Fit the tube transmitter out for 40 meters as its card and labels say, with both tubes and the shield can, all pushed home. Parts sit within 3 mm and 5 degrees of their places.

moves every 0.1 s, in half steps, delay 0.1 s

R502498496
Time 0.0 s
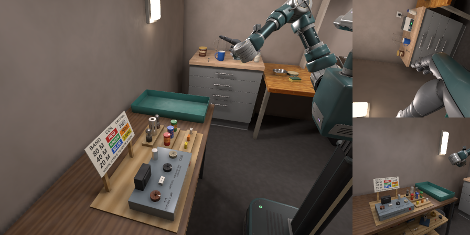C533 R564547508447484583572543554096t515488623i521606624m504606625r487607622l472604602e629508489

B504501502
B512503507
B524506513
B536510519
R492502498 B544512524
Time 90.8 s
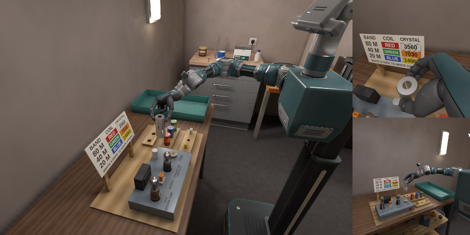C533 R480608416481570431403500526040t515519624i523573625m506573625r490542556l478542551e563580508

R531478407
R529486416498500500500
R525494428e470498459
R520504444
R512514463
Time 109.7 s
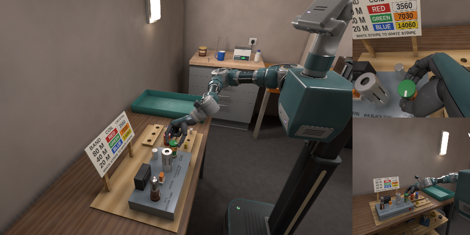C533 R493632408471574439412505547035t514519624i524569625m506569626r490540566l478539560e560595501

R511462489t501498500
R520472482
R526484477
R524494478i499500500
R516502483
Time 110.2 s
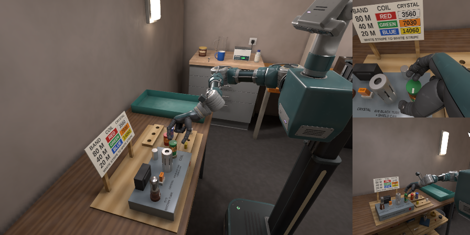C533 R497625404471574439412505547047t515516624i524577626m506578626r490540566l478539560e558591500

R509502491
hold
hold
hold
R502508496
R502518496
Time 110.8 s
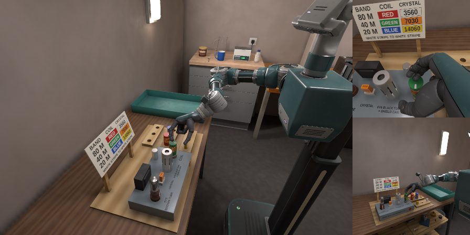C533 R499626403471574439412505547047t515516624i523577626m506578626r490540566l478539560e557591499

R502522498
R502526500
R504534498e504512500
R504540498
R504544500
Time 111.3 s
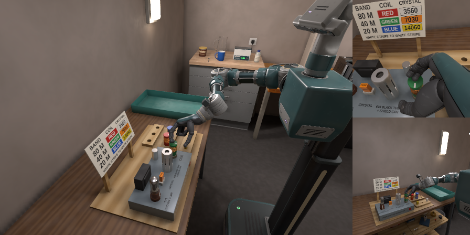C533 R499628403469573439412502547046t515516624i523577626m509576623r490540566l478539560e558594499

R506548499m497502503
R506548497m496503504
Rm495503505
Rm494503505
Rm493503506
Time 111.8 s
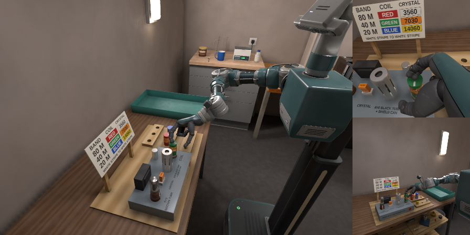C533 R499629403467572439412499547046t515516624i524577626m511577622r490540566l478539560e559595499

R502542496m492502506
R500526496m491502506
R498504496
R500478500m492503504e494468501
R507452509m492503503
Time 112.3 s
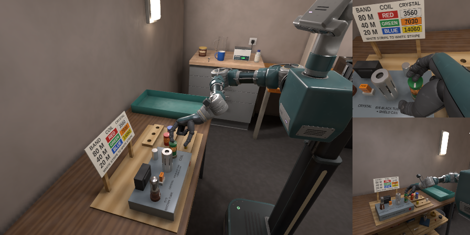C533 R499627403469573439412502547046t515516624i523577626m506577627r490540566l478539560e558594499

R523432530m496502500
R543434551500500498500t500499500i500502500m503500497
R552450566t500493500i500507500m506505497
R553466572t500488500i500513500m504511498e571472572
R553480572t500485500i500515500m503514499e580476568
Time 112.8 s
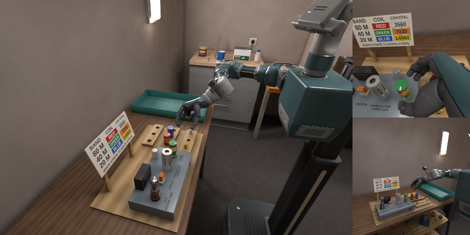C533 R507613415471574439412504548054t515512624i523581626m504582626r490540566l478539560e565584509

R550488567e584484563
R544494561e581490550
R539496552
R530498539m500501500
R523500528
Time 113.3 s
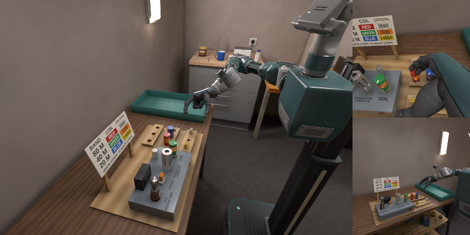C533 R519610432471574439412505548080t515499624i523594626m506594625r490540566l478539560e586580524

R515500516
R506500505
hold
hold
hold
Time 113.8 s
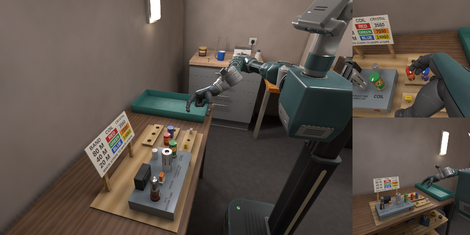C533 R521610436471574439412505548080t515499624i523594626m506594625r490540566l478539560e592580527

hold
hold
hold
hold
hold
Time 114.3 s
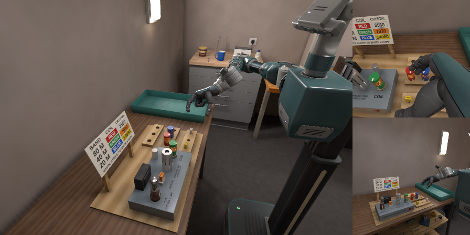C533 R521610436471574439412505548080t515499624i523594626m506594625r490540566l478539560e592580527

hold
